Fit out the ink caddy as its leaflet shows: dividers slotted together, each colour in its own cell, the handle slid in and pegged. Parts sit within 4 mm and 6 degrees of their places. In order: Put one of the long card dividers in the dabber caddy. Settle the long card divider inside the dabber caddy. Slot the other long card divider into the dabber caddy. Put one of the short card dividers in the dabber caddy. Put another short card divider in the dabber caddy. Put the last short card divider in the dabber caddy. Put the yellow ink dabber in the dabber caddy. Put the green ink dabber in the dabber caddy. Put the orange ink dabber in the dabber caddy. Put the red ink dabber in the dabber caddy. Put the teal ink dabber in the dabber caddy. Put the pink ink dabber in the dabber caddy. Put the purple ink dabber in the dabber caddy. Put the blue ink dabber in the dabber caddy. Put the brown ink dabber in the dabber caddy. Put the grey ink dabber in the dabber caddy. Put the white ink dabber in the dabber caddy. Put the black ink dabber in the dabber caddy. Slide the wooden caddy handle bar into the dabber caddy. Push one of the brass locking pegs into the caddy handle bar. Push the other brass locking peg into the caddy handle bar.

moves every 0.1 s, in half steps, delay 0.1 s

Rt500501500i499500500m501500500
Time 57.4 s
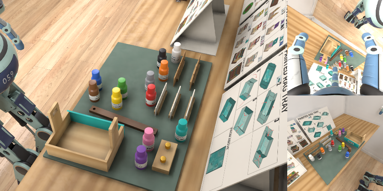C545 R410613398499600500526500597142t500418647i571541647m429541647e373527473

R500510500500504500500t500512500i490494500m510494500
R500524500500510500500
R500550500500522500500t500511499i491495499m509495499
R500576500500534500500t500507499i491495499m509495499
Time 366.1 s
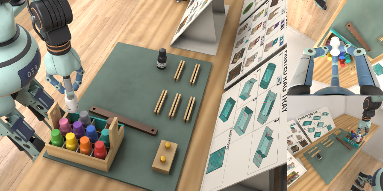C545 R448664413500600501598500480020t500482646i515510646m484509646e413536458

R497522497
hold
R501500501
hold
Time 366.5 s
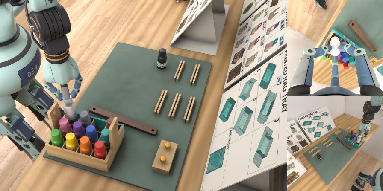C545 R448667412500600500598500478020t500482646i515510646m484509646e415537456

hold
R501510501
R501522501
R501540501
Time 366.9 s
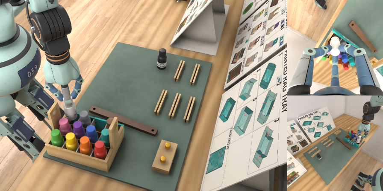C545 R448669413500600500598500478020t500482646i515510646m484509646e416538455

R500554500
R500550500i486491493m514492493
R500536500t500509496i489493495m511494495
R500520500t500503499i496498499m504498499
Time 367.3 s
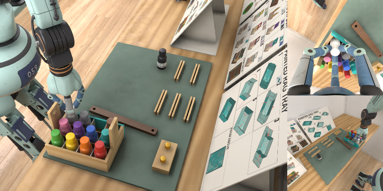C545 R448679413500600500598500478020t500482646i516510646m484509646e421543450

R499508501t500499500i501501500m499500500
R499502501t500497500i502502500m497501500
Rt500497499i503502499
hold
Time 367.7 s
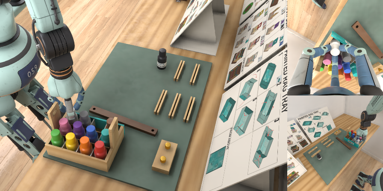C545 R448680413500600500598500478026t500479646i518511646m482510646e422543449

Rt500499500i501500500
R500498500t500499501i501500501m499501500
R500484500t500498501i501500501m498502500
R501468501t500496501i504502501m496503501
R515448513m496503500
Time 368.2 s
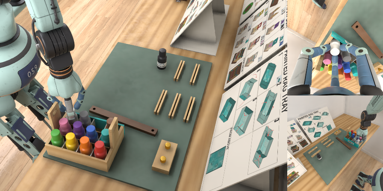C545 R448678413500600500598500478030t500477646i520512646m480511646e420542451

R530436529500498500500t500497500
R548450551
R563476567500498500500t500499500
R573492572501496499500
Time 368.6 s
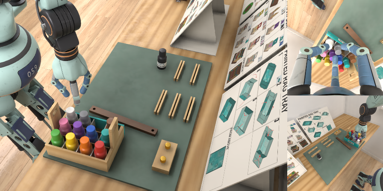C545 R456667421500600499598500479037t500474646i523514647m477513646e417537461

R574498573
R572502575503498500500
R570502575
R571500576501498499500
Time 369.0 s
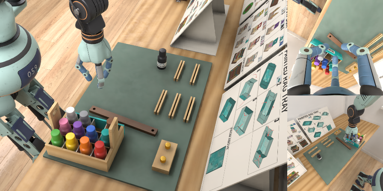C545 R472667437499600500598501481038t500473646i523514647m477514646e423539466

R572500575
R571502573501498499500
R572502575501496499500
R572500575
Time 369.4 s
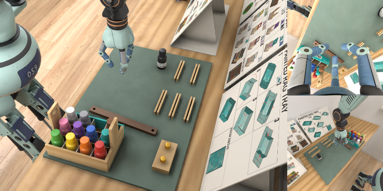C545 R487667453500600499598500483038t500473646i523514647m477514646e431542471

R571500573501498499500
R571500573
R571502576501498499500
R570502575
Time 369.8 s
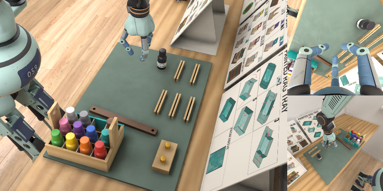C545 R503667469500600499599500484038t500473646i523514647m477514646e440548476

R570506572501496499500
R564520566
R556534557501498499500
R534540537501498499500
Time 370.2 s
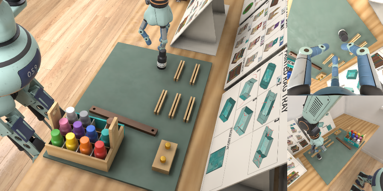C545 R518670484500600499599500486038t500473646i523514647m477514646e450557483

R515536516
R503520503
hold
hold
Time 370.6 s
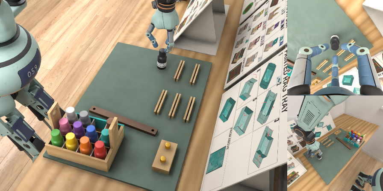C545 R521676488500600500599500487038t500473646i523514647m477514646e452560484

hold
hold
R500514500
R500528500t500503500i497498500m503498500
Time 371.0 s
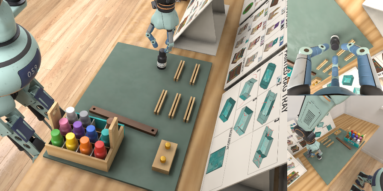C545 R521677488500600500599500487038t500473646i523514647m477514646e453560483

R499530499t500503499i495497498m504498499
R497524500t500504500i496497500m503498500
R500514500t500504500i496497500m503498500
Rm503498501
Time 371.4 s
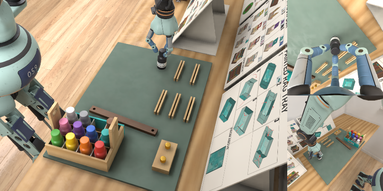C545 R521682488500600500599500487029t500477646i519511646m480512646e455563484

R500502500t500504500i497498500
Rt500501500i499500500m501499500
Rt500504498i494496497m505497497
Rt500506497i490494495m508495495
R500498500t500505498i492495496m506497497
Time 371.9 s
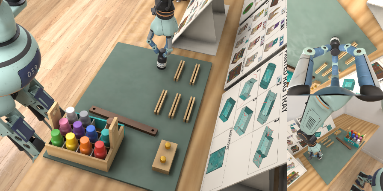C545 R521682488500600500599500487023t500480646i516509646m483510646e455563484

R500484500t500506498i492495496m507497497
R497468497500498500500t500507498i491495496m508496497
R489448483500494500500t500508497i490494495m509495496
R477436464500490500500i489494495
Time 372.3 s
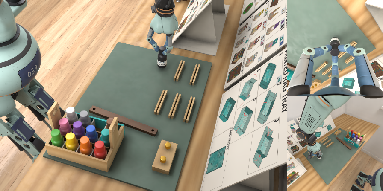C545 R520677487500600500599500488021t500481646i516509646m484509645e452559483

R464446441500490500500i489493494m510494495
R453466423499490501500
R449484416499490501500t500508496
R448494415499490501500t500510495i488492493m512494494
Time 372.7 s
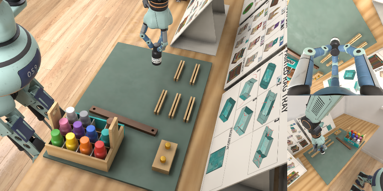C545 R512667473501600500600499496021t500481646i515509646m484509645e443550476

R446498413499490501500i487492493
R448498415500490500500t500510495i486491492m513493493
R448500415499490501500t500511495
R446500413499492501500m513492493
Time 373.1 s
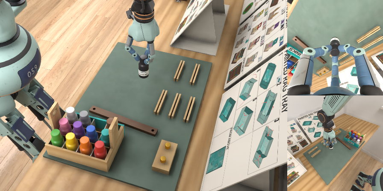C545 R500667455501600500600499503020t500482645i515509646m484509645e436546469

R446500416499492501500
R446498413499490501500
R448500415499490501500
R446500413499492501500
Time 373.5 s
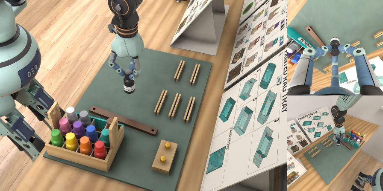C545 R488667436500600500599500511020t500482645i515509646m484509645e431544462

R446500416499492501500
R448498415499490501500
R449500416499490501500
R452500422499492501500
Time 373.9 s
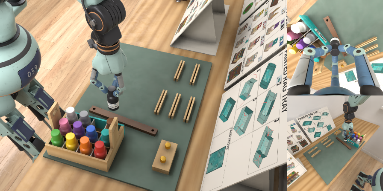C545 R476667417500600500598500518020t500482645i515509646m484509645e427544454

R462500442
R476500462499496501500
R489500483
hold
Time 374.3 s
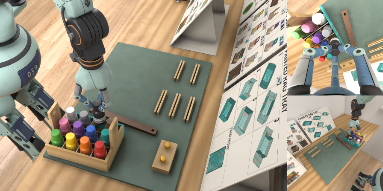C545 R469667406500600500598500522020t500482645i515509646m484509645e425545451

hold
hold
hold
R499510499
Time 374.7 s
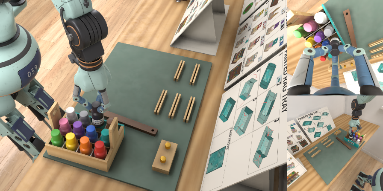C545 R469667406499600500598501522020t500482645i515509646m484509645e425545451

R497522497
R499540499
R500554500
R500550500499500499500
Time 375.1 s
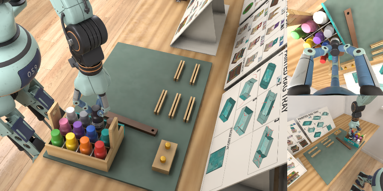C545 R469673406499600500598501521020t500482645i515509646m484509645e429548447

R500536500t500508496i489493494m510495495
R500520500t500503499i496497499m503498499
R500510500t500499500i501501500m499500500
Rt500497500i503502500m497502500
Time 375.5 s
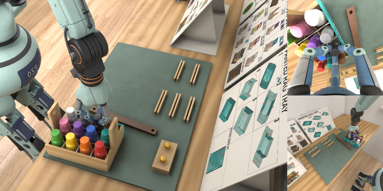C545 R469680406500600500598500521022t500481646i516509646m483510646e431551446

Rm498501500
hold
hold
R500484500
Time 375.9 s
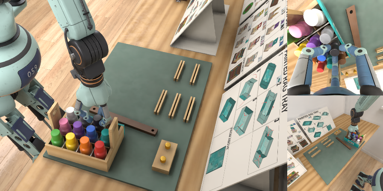C545 R469680406500600499598500521027t500478646i518511646m481511646e431551446

R500462500
R499434501500502500500
R500416503500506500500t500499500i502501500
R504420510503526500500t500498501m499501501
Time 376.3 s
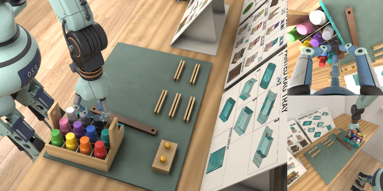C545 R469670406500600499598500520027t500478646i518511646m481511646e425544451

R508438520503550500500i502501501m498501501
R510466526501564501500t500498501
R512490527500568500500
R513500529501570499500i501500500
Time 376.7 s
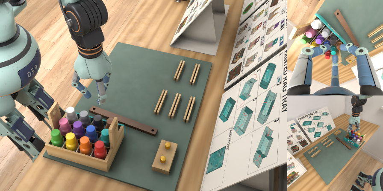C545 R471659410500600500598500482031t500476646i521512647m480511646e422541456

R513500529501572499500
R513500529501572501500
R512500530501572501500
R510500529501572499500
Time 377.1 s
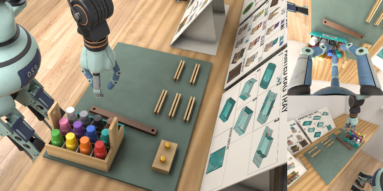C545 R473659416499600500575500434032t500476647i521512647m479512646e422540459

R512500527501572499500
R512502530501572499500
R512502530500572500500
R510500529500572500500
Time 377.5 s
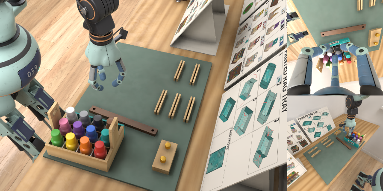C545 R476659423500600500530500405032t500476647i521512647m479512646e423539461

R512498527501572499500
R512498527501568499500
R510500526501564501500
R508500520501550501500
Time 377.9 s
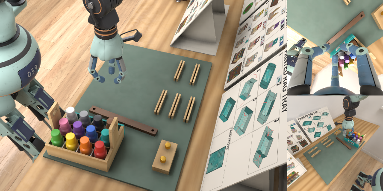C545 R478659429500600500478500402032t500476647i521512647m479512646e423539463

R507500513501532499500
R503500506501516499500
R501500501500506500500
R500500500
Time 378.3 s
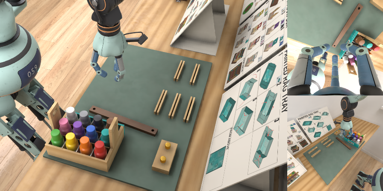C545 R479659431500600500458500409032t500476647i521512647m479512646e423539464

hold
B501499500
B507495500
B519487500
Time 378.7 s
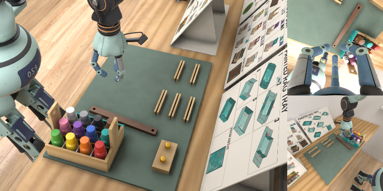C545 R480659431500600500458500409032t500476647i521512647m479512646e424539463

B531479500
B536476500
B535476500
B526482500
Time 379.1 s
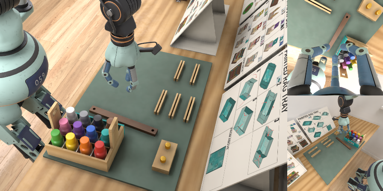C545 R492659417500600500458500409032t500476647i521512647m479512646e435539450

B513491501
hold
hold
hold
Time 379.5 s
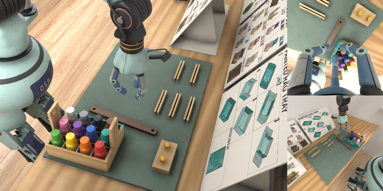C545 R494659414500600500458500409032t500476647i521512647m479512646e438539447

hold
hold
hold
hold
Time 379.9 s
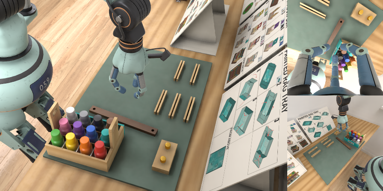C545 R494659414500600500458500409032t500476647i521512647m479512646e438539447

R500516500t500494500i505503500m494504500
R500538500
R500566500m495503500
R499590499t500498500
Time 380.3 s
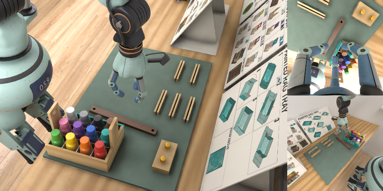C545 R494667414500600500458500409043t500470647i525515647m474515647e442542445

R500600500
R500598500
R500576500
R499548501
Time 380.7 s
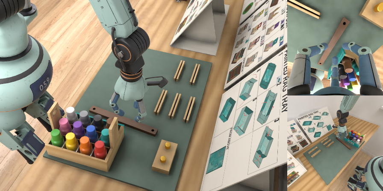C545 R494687414499600501458500409044t500470647i526515647m474515647e453552439

R499522501
hold
hold
hold
hold
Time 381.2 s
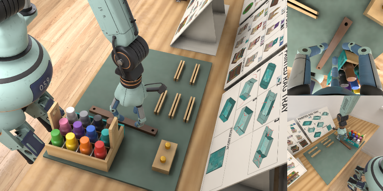C545 R494689414500600500458500409044t500470647i526515647m474515647e454553438

R499520499
R499538496
R500540497
R500532500t500501500i499500500m501500500
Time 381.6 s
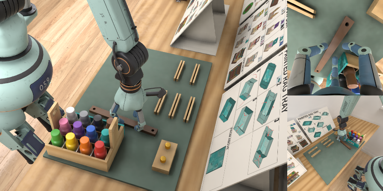C545 R494696414500600500458500409044t500470647i526515647m474515647e458557436

R499520501t500504498i495497498m505497498
R500508500499498499500t500501500i499500500m501500500
Rt500503499i496497499m504498499
R500502500500500500500t500505499i493496498m507496498
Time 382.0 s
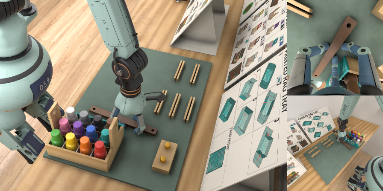C545 R494698414500600500459500409039t500472646i524514646m476514646e459559435

Ri494496498m506496498
Rt500507498i493496497m507496497
Ri495496498m505497498
Rt500507498i495496498m505496498
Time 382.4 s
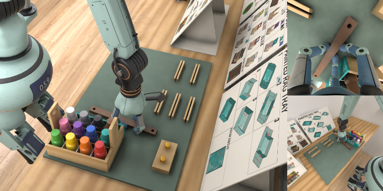C545 R494698414500600500459500409028t500475645i517511644m483511644e459559435

Rt500507498m503496499
Rt500508498i497496499
Ri498495499m501496500
R500500500m501495499
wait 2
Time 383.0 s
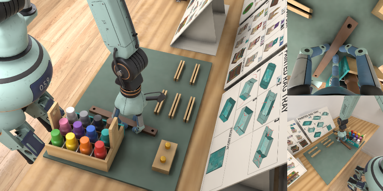C545 R494698414500600500459500409027t500475646i516511644m484511644e459559435

hold
R500488500t500508497i499494499
R500472500
R500452500501500501500
R501432499501500504500i496496498m504496499
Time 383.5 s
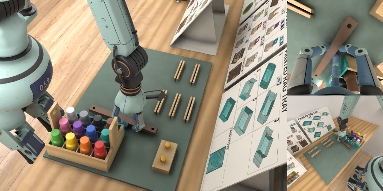C545 R494694414500600500459500409027t500475646i516511645m484511644e456555437

R504416493503500506500
R512406486505502509500
R525412468507502510500
R537422449507500510500
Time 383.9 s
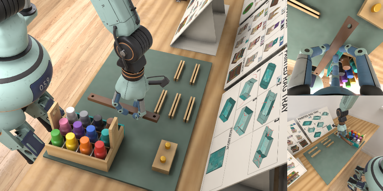C545 R495676412495600503458501409025t500475646i515511644m485511645e449548440

R548448434505500509500
R556468423505502509500
R559486417504502507500
R560498414505500506500i498495499m502495498
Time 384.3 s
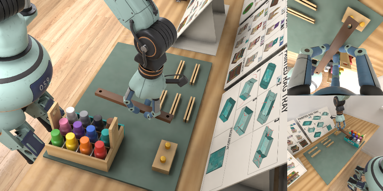C545 R506665397489599507457502410025t500475646i515511644m485511645e455556432

R560504414505500506500
R559510417503500506500
R556520423503500506500
R552532430503502506500
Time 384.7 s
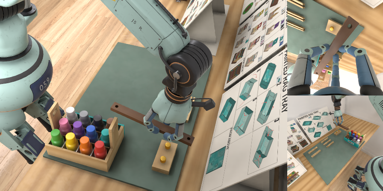C545 R519666379484598511457503410025t500475646i515511644m485511644e465578419

R533546450503502506500
R509558475503500506500
R489546494i499494498m501494498
R476522503
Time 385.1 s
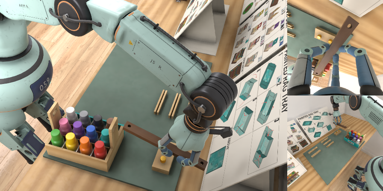C545 R524676370479597514456503410025t500475646i515511644m485511644e469597413

R479504506
R490500504500500500500
hold
hold
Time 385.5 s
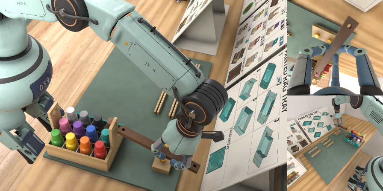C545 R520678371479597514456503410025t500475646i515510644m485510644e468592414

hold
hold
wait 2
R497498503501500504500
R496498504500500508500
